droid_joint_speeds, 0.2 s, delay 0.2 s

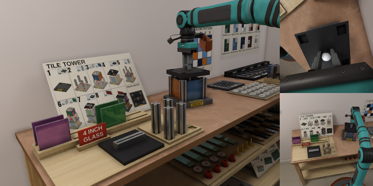R joints -1 4 88 0 88 97, 700 6 182, 0 0 -100, 99 -11 0, 27. Base. Camera -189 708 371, 87 -42 -27, -45 -89 -5

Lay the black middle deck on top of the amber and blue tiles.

[-0.01, 0.00, 0.07, 0.00, -0.07, 0.01, 1.00, 0.000, 0.000, 0.00]
